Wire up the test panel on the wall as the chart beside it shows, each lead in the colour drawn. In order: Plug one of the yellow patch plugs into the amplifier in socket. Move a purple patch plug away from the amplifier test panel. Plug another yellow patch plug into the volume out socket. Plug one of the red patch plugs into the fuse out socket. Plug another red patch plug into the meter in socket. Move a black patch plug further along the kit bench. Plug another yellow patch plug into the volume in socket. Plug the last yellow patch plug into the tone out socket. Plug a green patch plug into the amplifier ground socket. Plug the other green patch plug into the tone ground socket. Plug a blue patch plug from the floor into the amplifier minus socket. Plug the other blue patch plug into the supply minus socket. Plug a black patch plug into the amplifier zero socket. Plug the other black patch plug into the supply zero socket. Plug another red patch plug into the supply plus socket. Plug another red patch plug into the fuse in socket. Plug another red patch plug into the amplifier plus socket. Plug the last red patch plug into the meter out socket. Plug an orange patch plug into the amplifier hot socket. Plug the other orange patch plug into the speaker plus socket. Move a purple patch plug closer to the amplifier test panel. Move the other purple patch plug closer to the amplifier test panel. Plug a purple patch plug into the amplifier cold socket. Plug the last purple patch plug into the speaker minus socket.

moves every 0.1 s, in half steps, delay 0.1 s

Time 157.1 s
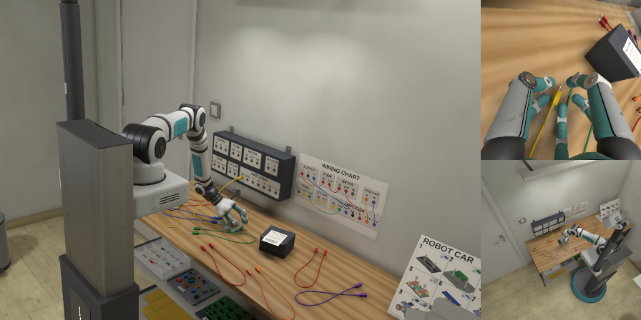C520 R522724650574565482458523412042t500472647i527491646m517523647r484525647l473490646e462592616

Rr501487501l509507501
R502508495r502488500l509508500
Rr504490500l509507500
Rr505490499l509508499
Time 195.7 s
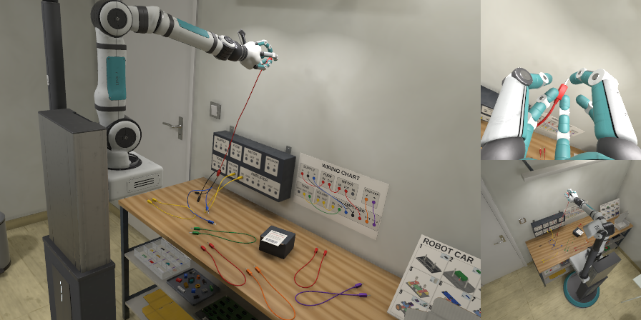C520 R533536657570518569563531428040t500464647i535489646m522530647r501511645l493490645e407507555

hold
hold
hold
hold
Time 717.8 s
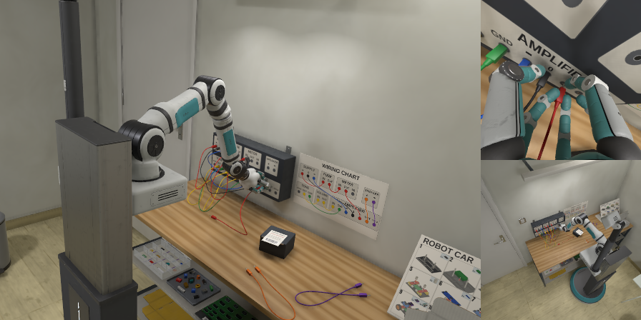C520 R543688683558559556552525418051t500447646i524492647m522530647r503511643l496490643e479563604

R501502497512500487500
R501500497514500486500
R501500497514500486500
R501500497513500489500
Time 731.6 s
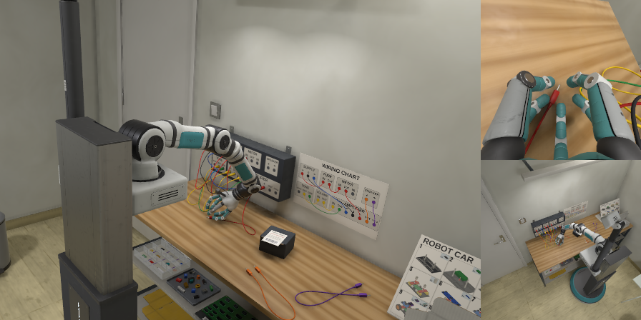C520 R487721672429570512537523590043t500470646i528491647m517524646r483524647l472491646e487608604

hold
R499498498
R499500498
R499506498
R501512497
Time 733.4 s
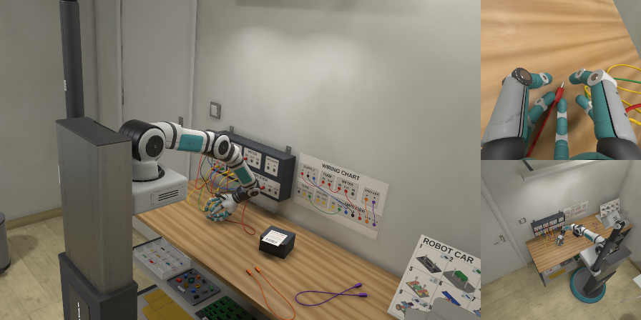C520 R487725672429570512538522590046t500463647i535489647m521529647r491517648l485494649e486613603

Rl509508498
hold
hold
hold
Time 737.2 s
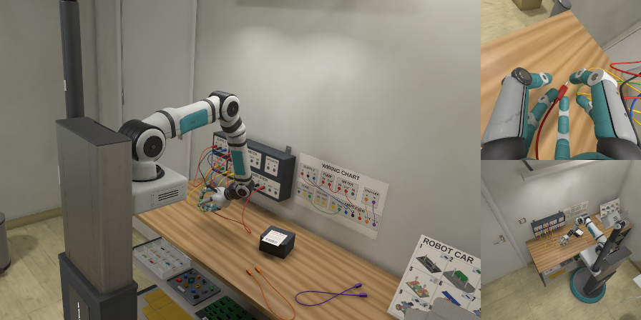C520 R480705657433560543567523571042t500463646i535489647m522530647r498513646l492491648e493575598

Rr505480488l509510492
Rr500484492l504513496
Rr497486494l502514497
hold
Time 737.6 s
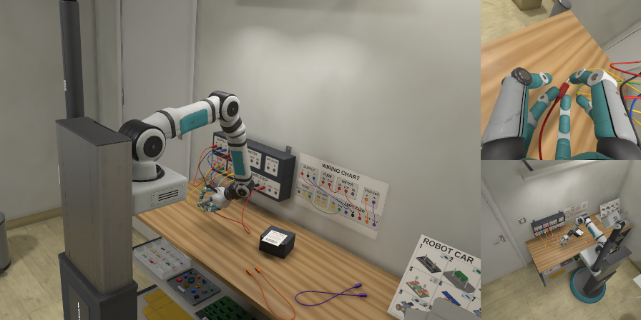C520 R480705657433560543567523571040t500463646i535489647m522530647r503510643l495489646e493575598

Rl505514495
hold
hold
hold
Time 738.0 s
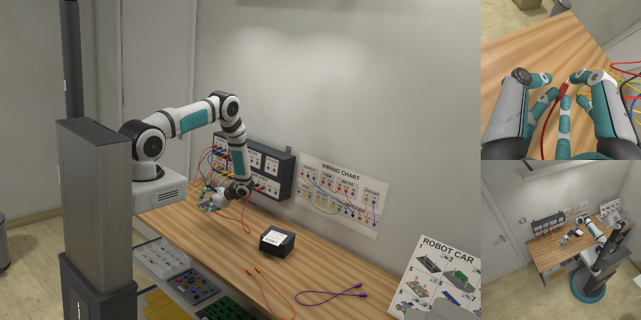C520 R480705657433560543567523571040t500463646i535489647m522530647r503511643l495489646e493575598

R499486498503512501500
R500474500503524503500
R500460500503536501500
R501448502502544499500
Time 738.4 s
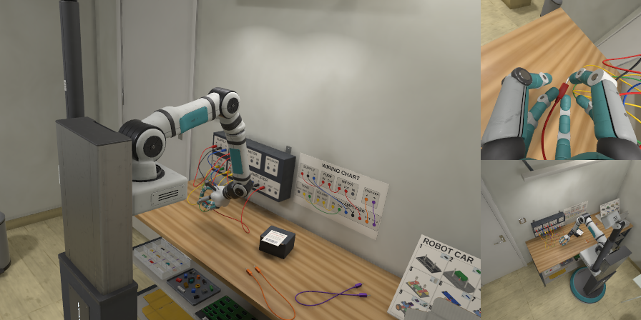C520 R480700658441559555577523559040t500463646i535489647m522530647r503511643l495489646e492568596

R503442503501550497500
R506442504500554494500
R508442505496552489500
R511444507495548487500
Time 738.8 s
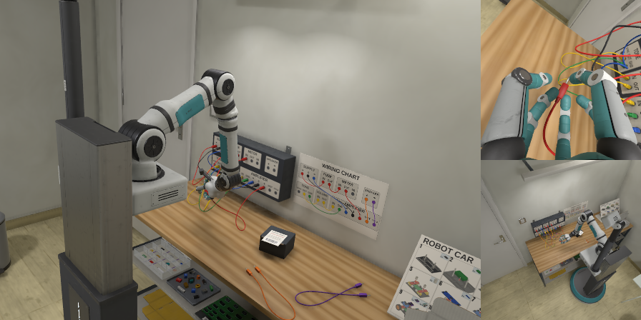C520 R482687660469562572595519524040t500463646i535489647m522530647r503511643l495489646e484550594

R514446508497544486500
R515448511496542484500
R518450514495542487500
R521452516496542489500
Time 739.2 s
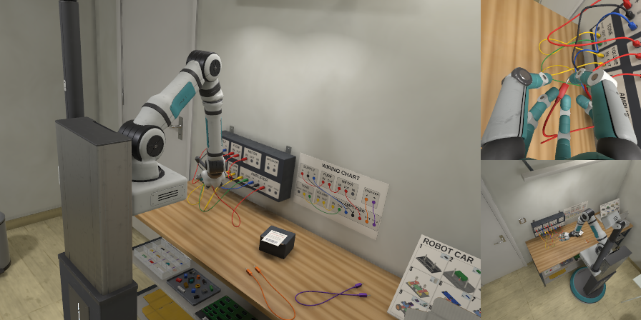C520 R486676663501566575599508491040t500463646i535489647m522530647r503511643l495489646e471537592

R523454517496542491500
R525456521497542493500
R528458524499542496500
R530460527499542503500
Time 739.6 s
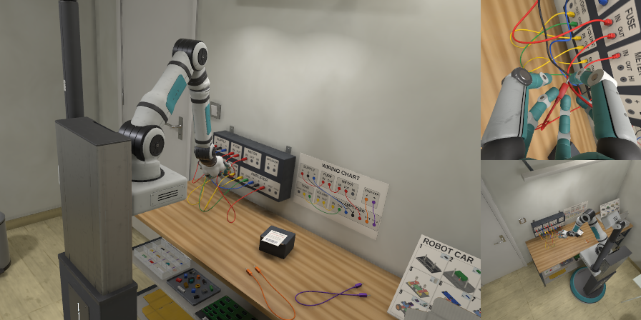C520 R492667668527567569592503461040t500463646i535489647m522530647r503511643l495489646e460530590

R532462528501544508500
R535464532504546511500
R538470533506544517500
R540476538509538518500
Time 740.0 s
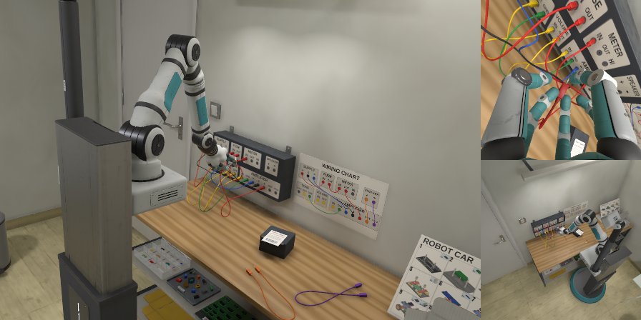C520 R500660675542569558573512433040t500463646i535489647m522530647r503511643l495489646e456528590

R543484541508530516500
R546494542507520512500
R549500544505510507500
R549506544
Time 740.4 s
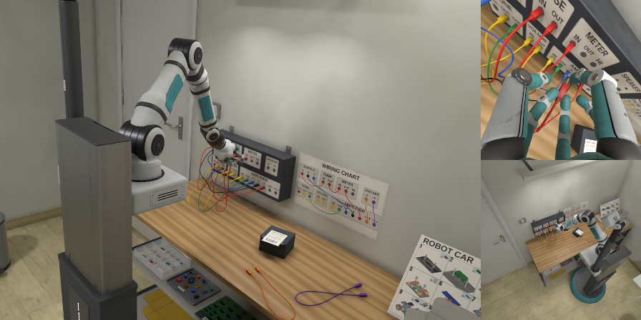C520 R510659686544571555560522423040t500463646i535489647m522530647r503511643l495489646e459533594

R545506539
R538506533
R526504524
R516500513
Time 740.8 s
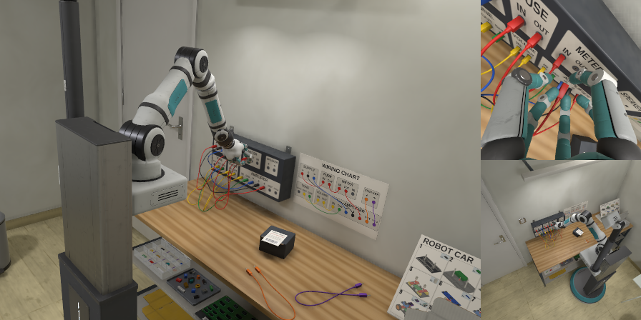C520 R519661694544571555560522423040t500463646i535489647m522530647r503511643l495489646e463539598

R508498503
hold
hold
hold
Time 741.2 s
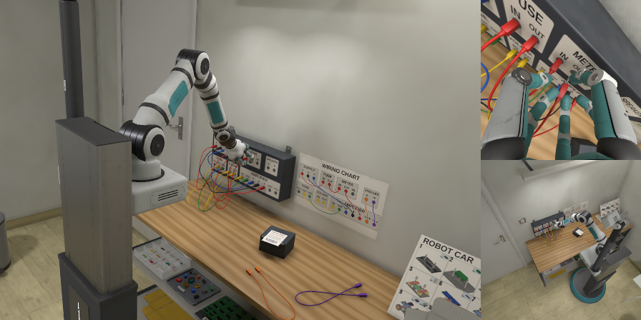C520 R520661695544571555560522423040t500463646i535489647m522530647r503511643l495489646e464540598

hold
hold
Ri510497500
hold
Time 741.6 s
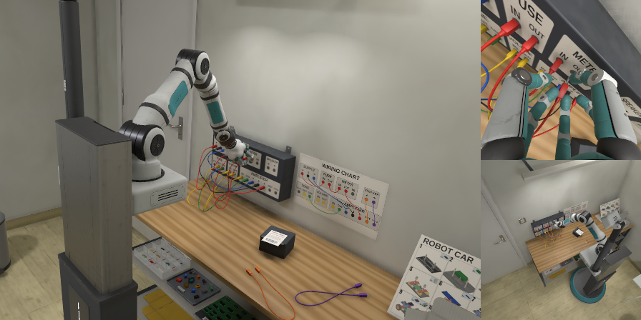C520 R520661695544571555560522423040t500463646i536488647m522530647r503511643l495489646e464540598

hold
hold
hold
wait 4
Rt500484500i485505500
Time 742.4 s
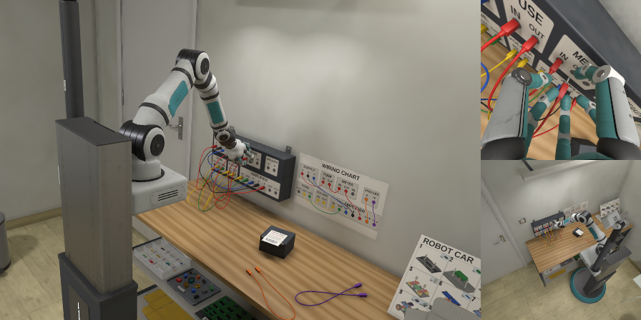C520 R520661695544571555560522423040t500463646i545486647m522530647r503511643l495489646e464540598

hold
Ri485505500
hold
hold
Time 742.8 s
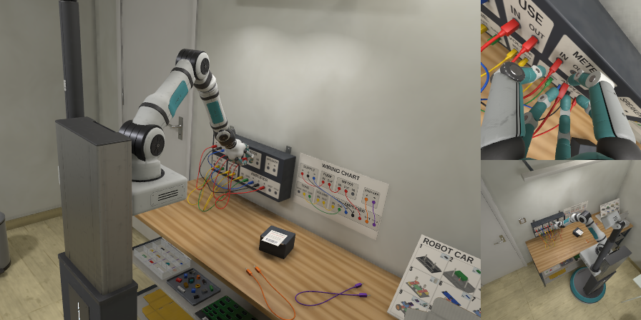C520 R520661695544571555560522423051t500448647i529491647m522530647r503511643l495489646e464540598

hold
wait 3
R505500502500506500500
R509502507498514501500
R510504509498516501500
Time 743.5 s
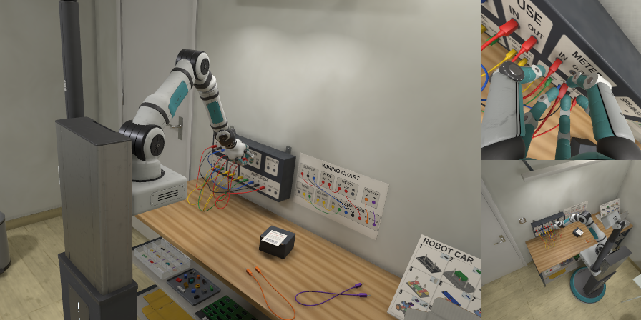C520 R521661696546571553557522421051t500447646i528491647m522530647r503511643l495489646e463542600

R508504505498512501500
R505502502501506502500
R504500500
R506502500500502500500
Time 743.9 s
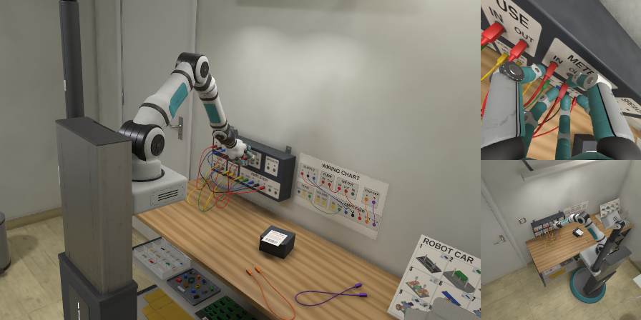C520 R522662697549572549551522417051t500447646i528491647m522530647r503511643l495489646e463544601

R506502500
R504500500
R504498500
R504498499
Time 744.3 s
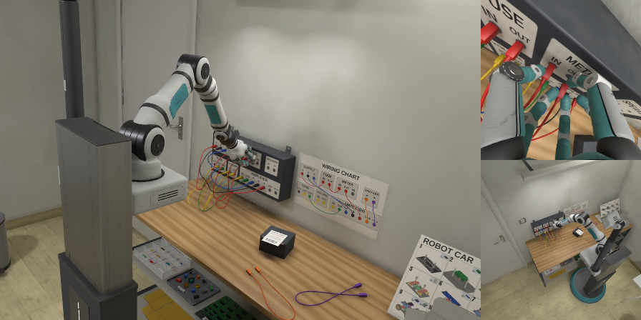C520 R524663698550572548550521416051t500447646i528491647m522530647r503511643l495489646e464545602

R504498499
R502496499
hold
hold
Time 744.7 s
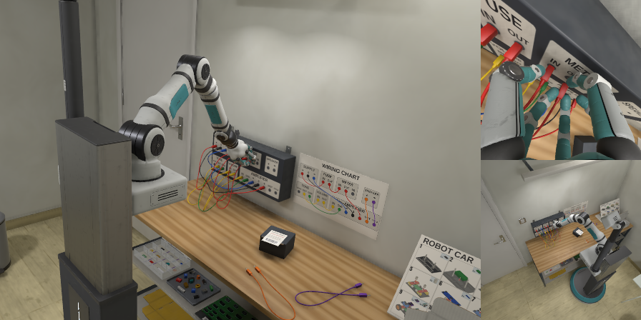C520 R524663699550572548550521416051t500447646i528491647m522530647r502511643l494489646e464545602

hold
hold
R500498496506500493500
R500496496510500488500
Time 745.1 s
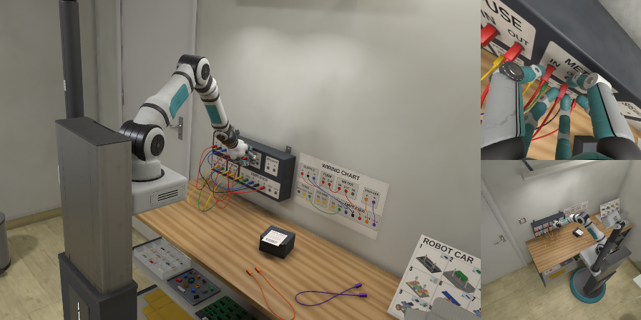C520 R524663699550571549550522416051t500447646i528491647m522530647r502511643l494490646e464545602

R499496496514500486500
R499494496516500485500
R501494497513500489500
R504496500506500493500
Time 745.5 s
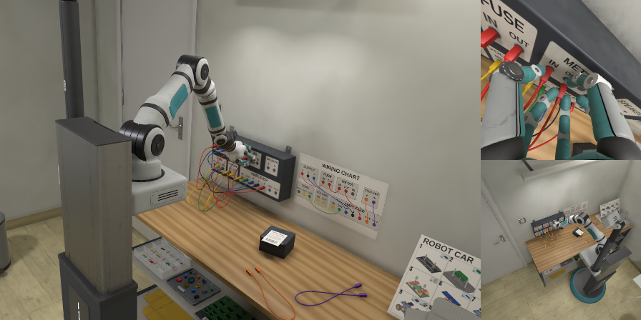C520 R524662699557561556553525419051t500447646i528491647m522530647r502511643l494490646e463546603

R508496503
R509496507
R508496505
hold
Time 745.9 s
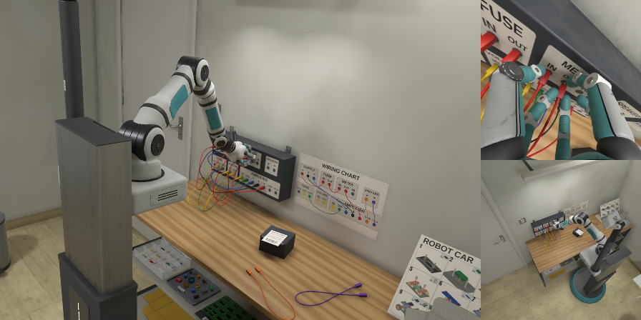C520 R525662700558559556553525419051t500447646i528491647m522530647r502511643l493490646e463547604

hold
hold
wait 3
Rt500508500i493502499m495493500r496500499l497502499
Rt500523502i487504499m492489501r494509501l490497501
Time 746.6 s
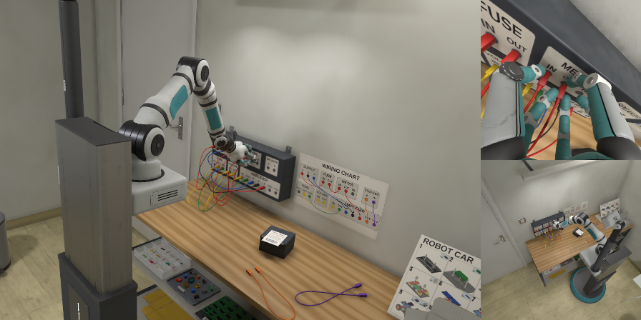C520 R525662700558559556553525419050t500449647i526492647m521529647r502511643l492490646e463547604

Rt500523501i491503499m492489500r494509500l490496500
Rt500522500i498501500r494509500l490496500
Rt500522496i502499500r494509499l491497499
R500502494t500526493i503499501r495506501l496498501
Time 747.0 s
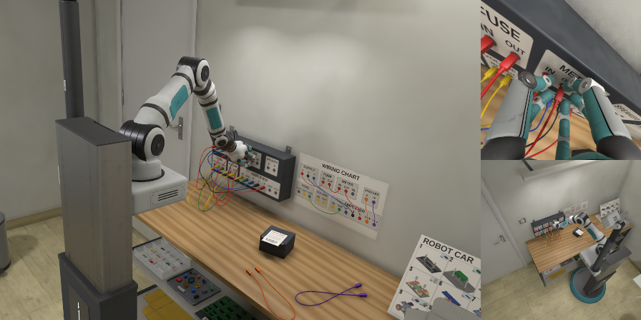C520 R526661700558559557553525419029t500476647i519494646m513518647r495521643l482487646e464547604

Rt500512496i502499500r496502502l498502501
Rt500497501r496497503l500505501
Rt500484504
Rt500480504
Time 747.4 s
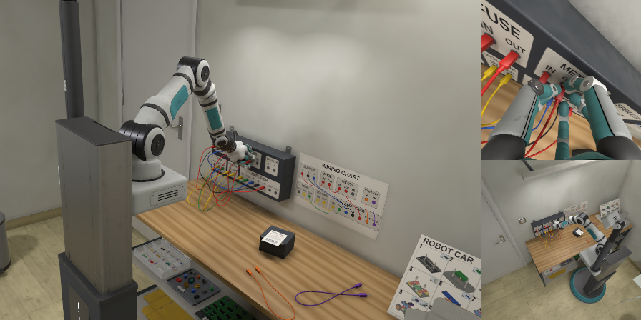C520 R526662700558559556553525419027t500482646i521493647m513518647r490521645l480490647e464547604

Rt500492501r498498501l500502500
Rt500502499r498498501l499502500
Rt500508499
R499498496502500499500t500505499
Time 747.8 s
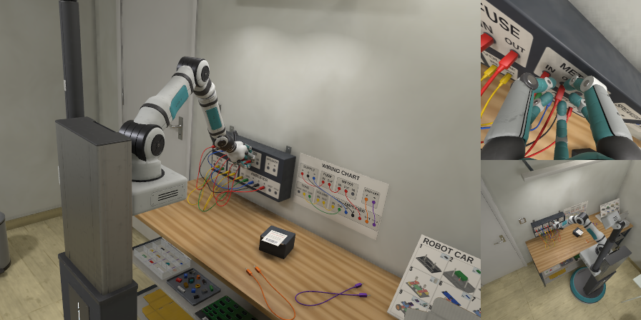C520 R526662700558559556553525419030t500476647i521493647m513518647r487519646l479492647e464547604

R498500494506500493500t500502500
R495502491512500487500r500499500
R495504491518500480500t500499500
R495506493525500476500
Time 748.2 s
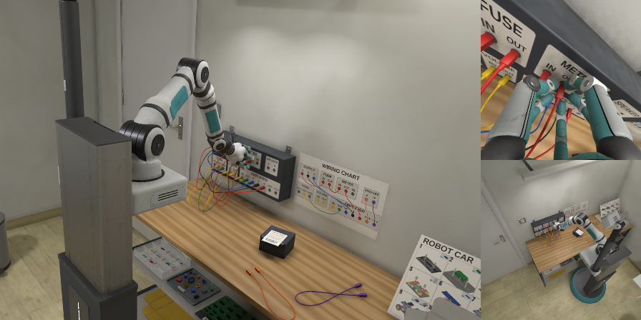C520 R525662699563548561556527421028t500478647i521493647m513518647r487518646l479493647e463549605

R496508495526500473500
R496508495526498473500
R498506494523498476500
R498502494517500483500
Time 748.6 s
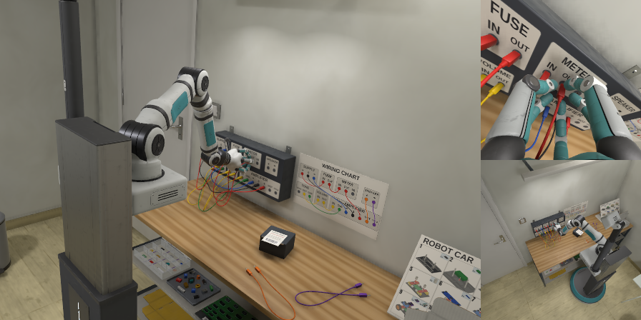C520 R525663699569523568562530427029t500477646i521493647m513518647r487518646l479493647e464559610

R499500496509500490500
R500498496503500497500
hold
hold
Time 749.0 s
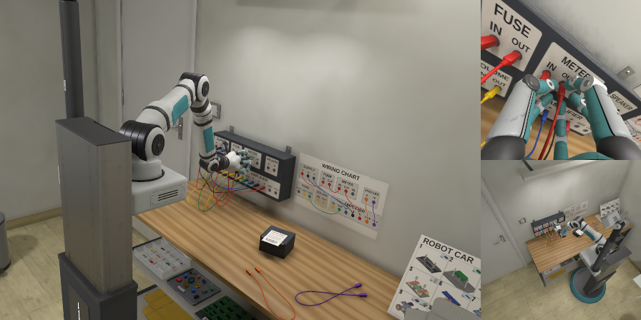C520 R525663699570518569563530429029t500477646i521493647m513518647r487518646l479493647e464562611

Rt500501500i499501500m499498500r500499500l502501500
R499498498t500504500i495502500m497496500r502496500l505502500
Rm497496500
Rt500504500i495501500m497495500r503496500l505502500
Rt500504500i495501500m497495500r503496500l506502500
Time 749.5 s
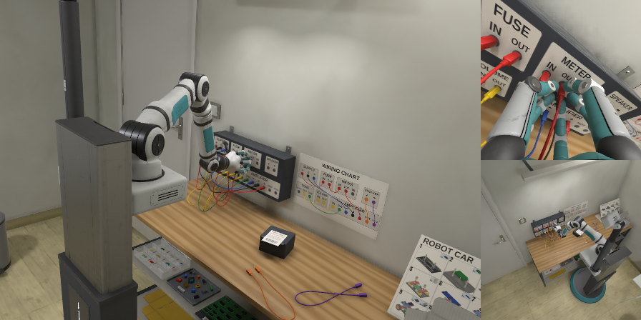C520 R524664699570518569563530428020t500481646i517495647m510514647r489515647l483494647e464562611

Rt500504500i495501500m497495500r503496500l506502500
Rt500504500i495502500m496495499r503496500l506502499
Rt500505500i495502500m496495499r503496500l501501499
Rt500505500i499501499m499499499
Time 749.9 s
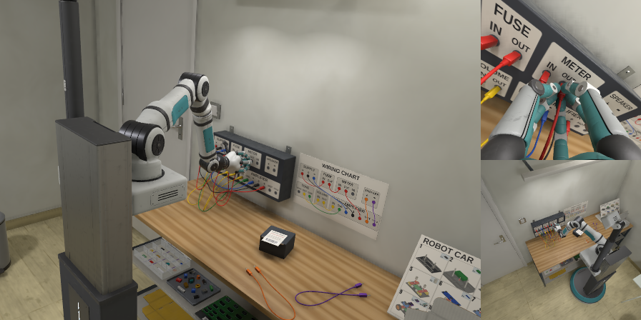C520 R524664699570518569563530428012t500486647i513496648m508510648r492511647l486495648e464562611

Rt500505497i491503495m494492495r505493495l511504494
Rt500516489i476508482m484479481r515480482l527509481
Rt500525480i464512468m477468466r523470467l538512467
Rt500527478i461513463m475466461r524468464l540514463
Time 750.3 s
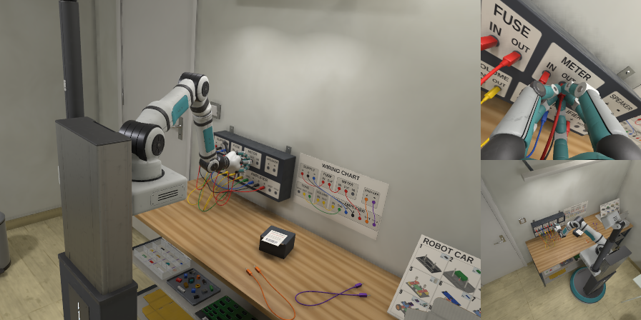C520 R525664699570518569563530428007t500489645i511496646m507510647r493509646l489495646e464562611

Rt500526480r523469465l538514464
Rt500525480r523470466
Rl537515465
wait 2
R507498502
R514498510
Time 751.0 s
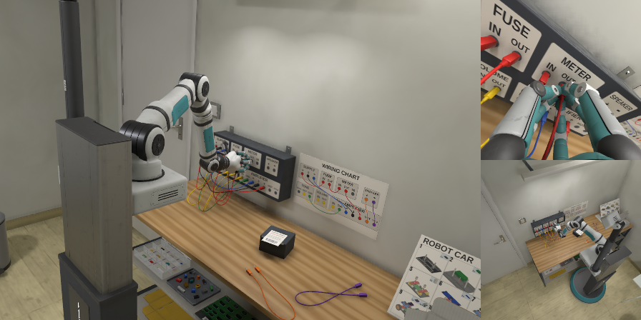C520 R525664699570517569563530428006t500490645i511497646m507510647r493508646l490496646e464562612

R518498514
R522498518
R521498516m476467463r523470465l538514464
R523498517
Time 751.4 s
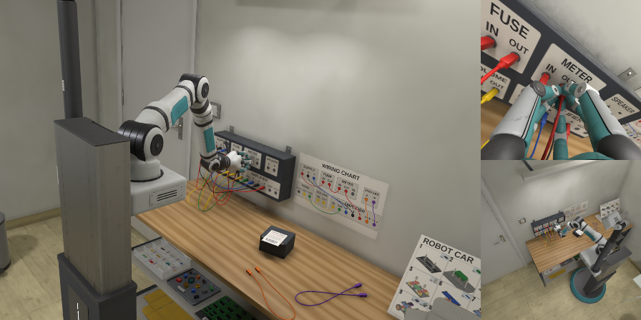C520 R526664701570518569563530428006t500490644i511497646m506510646r493508646l490496646e464564612

R523498517
hold
Ri463512466
hold
hold
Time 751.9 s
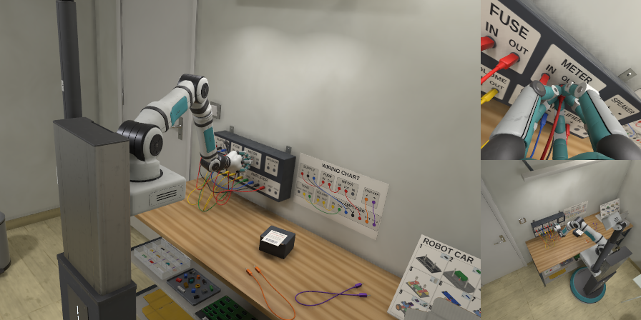C520 R526663701570517569563530428006t500490644i510497645m506510646r491507645l491494646e465564612

R516498509
R510498503
R506498498
R500498494
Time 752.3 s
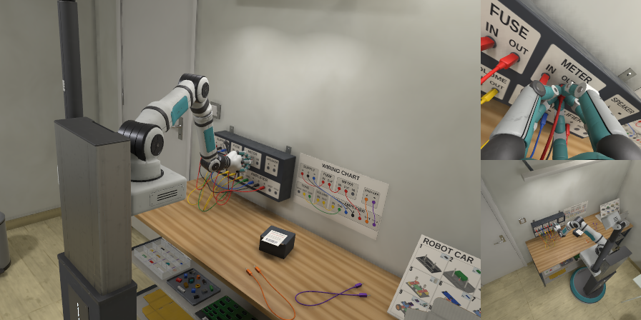C520 R526663701570517569563530428006t500489644i510497645m506510646r491507645l491494646e464563612

R499498492
hold
hold
hold
R502500495t500514491i479507485m487481484r514483485l521509484
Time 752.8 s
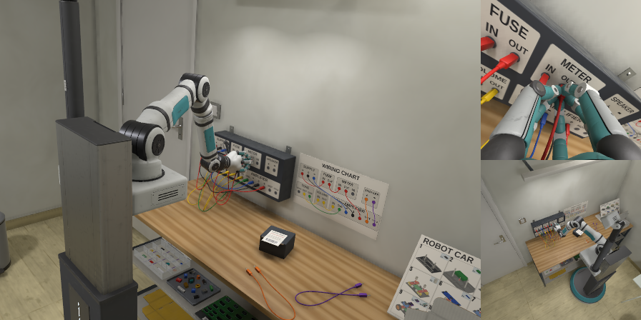C520 R526663700570517569563530429006t500489644i510497645m506510646r491507645l491494646e464563612

R503500497t500500499i499500500m500499500r500499500l501500500
Rt500499500i501500500m500501500r500501500l499500500
R500500494
R487498483t500500499i500500499m500500499r500500499
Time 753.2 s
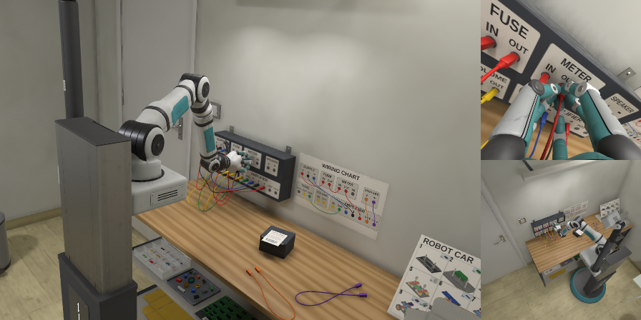C520 R525664700570517569563530429011t500486645i512496646m507512647r490509646l488493647e464563612

R470496466i500500499m500500499r500500499l500500499
R454488451497500503500t500496499i503499498m503504499r497504499l497499498
R443478445493500509500t500491501i509497500m507508500r495509500l491498499
R443464445486500514500t500487502i513496501m509510501r494512501l487498500
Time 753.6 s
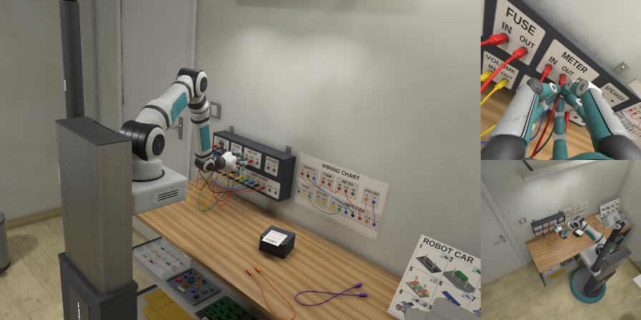C520 R516662691569522569562530428018t500483644i515495645m509514646r488512645l485492645e460554609

R447458445483502517500t500488502i512496502m508509501r494513501l487498501
R458464458487502516500r496508501l491499501
R472476472490500512500i505498501
R486488486
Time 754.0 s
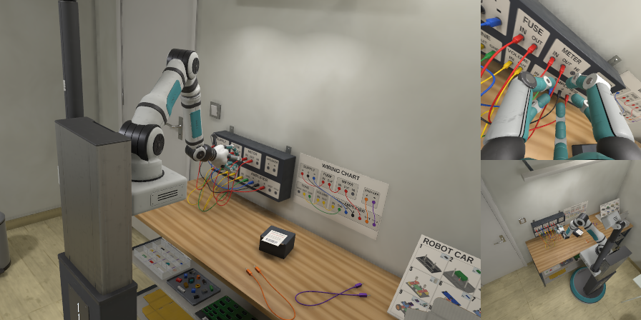C520 R507655682566536565559529424042t500471646i527491647m516523647r483523646l473491646e454539601

Rr500501500
hold
hold
R500496496
R502496493
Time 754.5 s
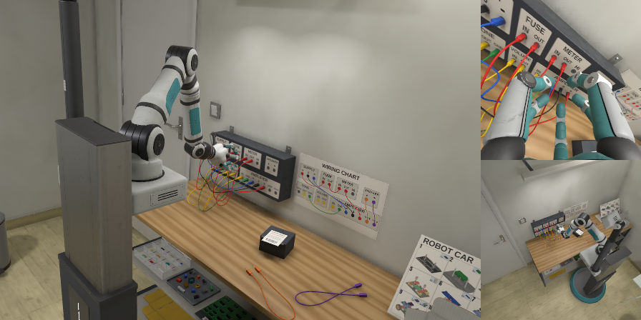C520 R506655681566537565558529424042t500471647i528491647m517523647r483524646l472491646e454538600

R510500475495494498500
R518504452492486497500
R529510425490480497500
R534516404489476500500
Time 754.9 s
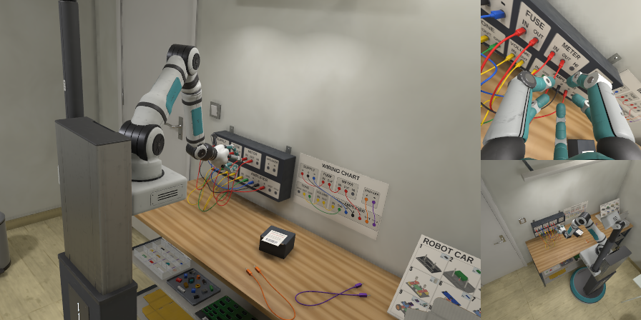C520 R509656674562539568564525427043t500471647i528491647m517523647r483524646l472491646e459535596

R536520390488474502500
R535526382489474506500
R535528382493476509500
R533530383495478510500
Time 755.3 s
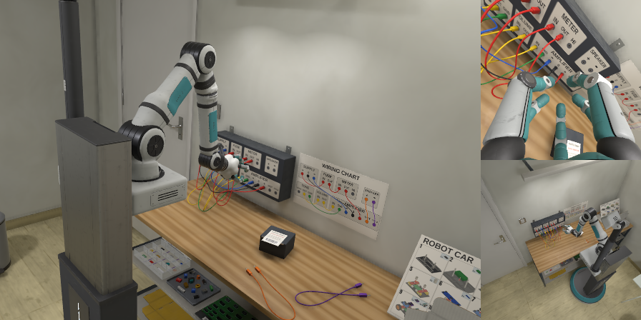C520 R517661650547546575576521439043t500471647i528491647m517523647r483524646l472491646e476533583

R532532385498480511500
R532536385501482513500
R534538387503482514500
R534540387505482513500
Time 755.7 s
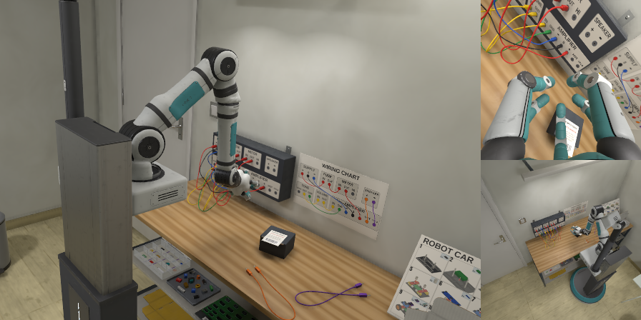C520 R524669625531551580582528451043t500471647i528491647m517523647r483524646l472491646e496538565

R534542387505480509500
R533544385505478507500
R533548385504474505500
R533550385502468499500
